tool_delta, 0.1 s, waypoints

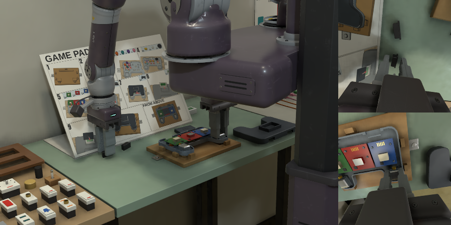R 120 503 1321, 0 100 0, 78 0 62, 19. L -189 524 1278, 0 100 0, 63 0 -78, 26. Base. Camera 546, -1 32 95, 100 4 0

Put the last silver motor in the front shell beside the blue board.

R500500500500500499510 L500500500501500502481 B500500501
